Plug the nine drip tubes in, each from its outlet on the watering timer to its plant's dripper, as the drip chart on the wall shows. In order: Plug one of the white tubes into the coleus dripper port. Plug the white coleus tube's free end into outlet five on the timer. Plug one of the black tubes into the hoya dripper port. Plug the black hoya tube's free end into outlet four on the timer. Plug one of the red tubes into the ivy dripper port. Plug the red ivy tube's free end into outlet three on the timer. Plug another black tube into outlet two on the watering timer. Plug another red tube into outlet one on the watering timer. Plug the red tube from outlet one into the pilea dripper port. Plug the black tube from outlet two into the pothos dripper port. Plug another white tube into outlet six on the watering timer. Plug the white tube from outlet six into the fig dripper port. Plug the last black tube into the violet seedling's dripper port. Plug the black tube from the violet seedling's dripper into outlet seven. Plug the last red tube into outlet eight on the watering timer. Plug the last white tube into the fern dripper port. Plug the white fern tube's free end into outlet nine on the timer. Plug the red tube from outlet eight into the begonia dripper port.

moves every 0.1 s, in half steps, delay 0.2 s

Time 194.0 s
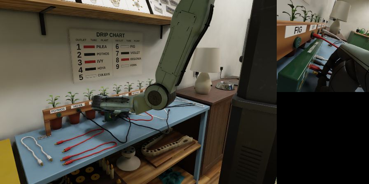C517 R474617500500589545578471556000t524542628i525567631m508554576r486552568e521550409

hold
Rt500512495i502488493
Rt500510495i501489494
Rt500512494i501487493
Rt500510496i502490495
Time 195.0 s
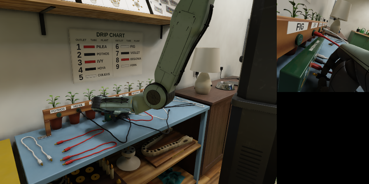C517 R473617500500590544578472556001t522541629i524567631m508554575r486552567e520549410

R490498501492514502500t501511495i502489494
R494498500494510502500t501510495
hold
R500500500
hold
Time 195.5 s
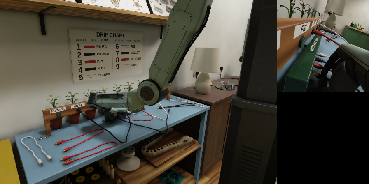C517 R471617500503592539584477549001t522541629i524567632m508554576r486552567e515547414

hold
hold
hold
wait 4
R499500503505500503500
R497502505508500504500
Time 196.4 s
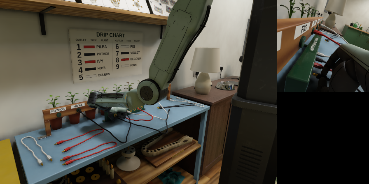C517 R471617500503592539584477549000t522541629i524567632m508554576r486552567e515547414

R496502508509502503500
R494502508510502505500t501511495r500500501
R494504508508500506500t502513494i503487492
R496506508506500504500t502515493i503485491
R498504507505500503500t502517492i503484490
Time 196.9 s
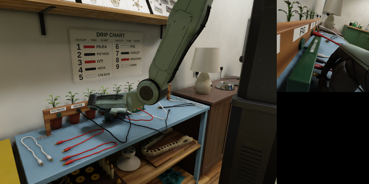C517 R470617501500589545585476546000t522541629i524567632m508554576r486552567e515547414

Rt502519490i501483489
Rt503521489i502481488
Rt504520489
R497502505
R497500505
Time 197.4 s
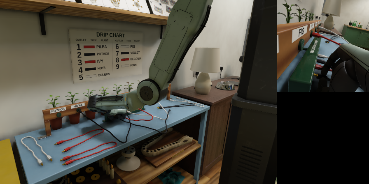C517 R470617502499587549586475545000t521541629i525566631m508554576r486552568e515547413

R496498506
R496494506
R494492506
hold
hold
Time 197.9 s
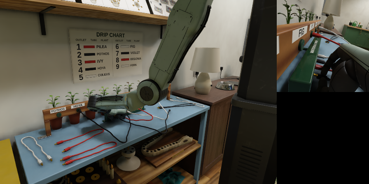C517 R470617501499587548586476545000t521541629i525566632m508554576r486552568e515547413

hold
R496492506
R494490506
R490490507
R489490510
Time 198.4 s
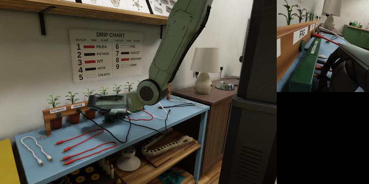C517 R470616502499588548586476546000t520541629i525566631m508554576r486552568e515547413

R487492511
R487492511
R485492511
R483492512
hold
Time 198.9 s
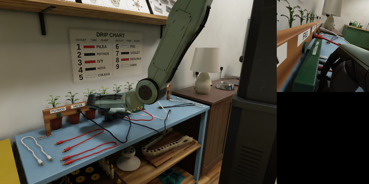C517 R469616503499588548586476545000t519541629i525566632m508554576r486552568e513546415

Rt508520489
hold
hold
hold
hold
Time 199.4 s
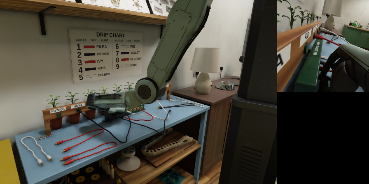C517 R468616503499588548586476545000t519542629i525566632m508554576r486552568e512546415

R486494509
R484494509
R484494509
hold
hold
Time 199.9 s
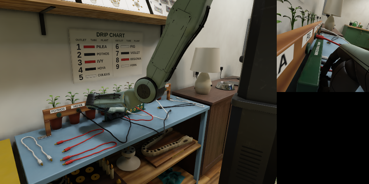C517 R468616503499588548586476545000t519542629i525567632m508554576r486552568e512545415

R491494505
R494496502
R499498498
R503498495
hold
hold
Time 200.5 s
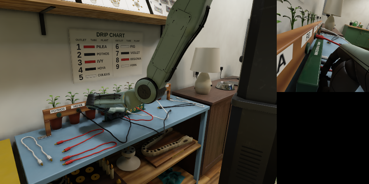C517 R468616503499588548586476546000t520542629i525566632m508554576r486552568e513546415

hold
R499498498t505514492i502486491
R498498501t501504498i500496498
Rt500499500i501500500
R496498501i500501500
Rt500499500i500501500
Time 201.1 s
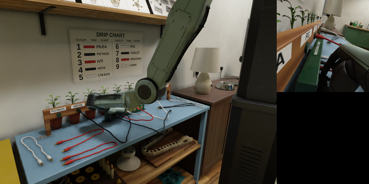C517 R468616503499588548586476546000t521541629i525567632m508554576r486552568e513546415

Rt500499500
R500496500t500496500i500502499
R500486500t501494500i500508498m500499505r500498504
R503468495t501493500i499511498m500499507r500497507
R503450489500496500500t502497500i499507499m500500507r500497508
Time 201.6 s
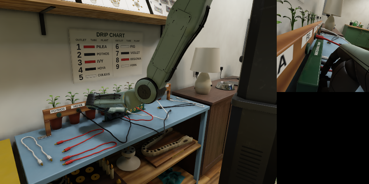C517 R467615503499588548586476546004t520539629i525570632m508554576r486552568e513546414

R494438481498488501500t501500500i499502500m500500507r500499507
R486432475499480503500m500500506r500500505
R478430469499472503500m500499505
R471430463497466503500i500499500m500499503r500500502
R469438462497464503500
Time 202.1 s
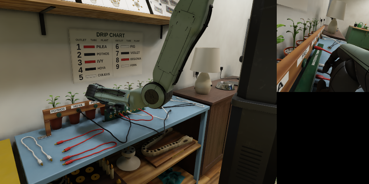C517 R466601499493588547582478553012t522535629i524578631m508553586r486549578e520549409

R467454462497464503500
R467470462497464503500
R464478461497462503500
R466484460496462501500
R467488462496462501500
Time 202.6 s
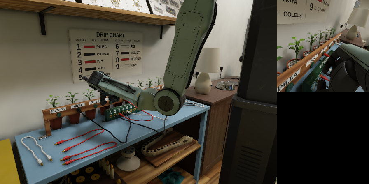C517 R455586487475589538557482580010t522535629i524577631m508552589r486549580e533553400

R467492462497462503500
R467496462495464504500
R465498463494464502500
R465500463494462502500
R465500463494462502500
